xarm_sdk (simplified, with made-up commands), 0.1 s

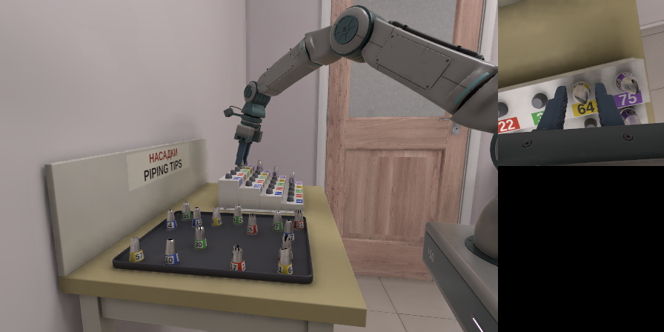R 650 -375 104, 26 1 -97, 0 -100 -1, 33. Camera 336 484 233, 31 -94 -16, -95 -32 -1
arm.set_servo_cartesian([650.0, -375.2, 104.2, -179.6, -15.0, -0.3])
arm.set_gripper_position(251)

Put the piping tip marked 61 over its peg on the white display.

arm.set_servo_cartesian([650.1, -375.3, 113.0, -179.6, -15.0, -0.3])
